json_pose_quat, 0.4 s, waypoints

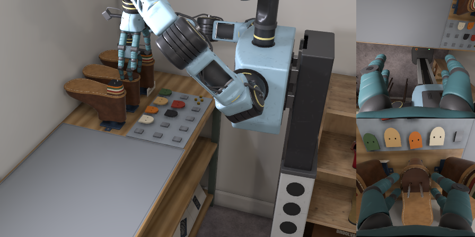R 596 -329 167, 1 0 -100, 10 100 0, 62, tips 19 -39 131, 19 39 131, -19 41 131, -19 -41 131. L 404 139 484, 0 0 -100, 0 -100 0, 112, tips 19 66 131, 19 -66 131, -19 -66 131, -19 66 131. Base. Camera -43 1357 1088, 21 -82 -54, -97 -26 2
{"right": {"position": [0.596, -0.329, 0.167], "rotation": [0.003, 0.049, 0.999, -0.002], "gripper": 0.062, "thumb": [0.019, -0.039, 0.131], "index": [0.019, 0.039, 0.131], "middle": [-0.019, 0.041, 0.131], "ring": [-0.019, -0.041, 0.131]}, "left": {"position": [0.404, 0.139, 0.484], "rotation": [0.001, -1.000, 0.000, 0.001], "gripper": 0.112, "thumb": [0.019, 0.066, 0.131], "index": [0.019, -0.066, 0.131], "middle": [-0.019, -0.066, 0.131], "ring": [-0.019, 0.066, 0.131]}, "base": [0.000, 0.000, 0.000]}

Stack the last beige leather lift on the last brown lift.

{"right": {"position": [0.527, -0.342, 0.171], "rotation": [0.002, 0.046, 0.999, -0.001], "gripper": 0.065, "thumb": [0.019, -0.041, 0.131], "index": [0.019, 0.040, 0.131], "middle": [-0.019, 0.040, 0.131]}, "left": {"position": [0.403, 0.139, 0.484]}}
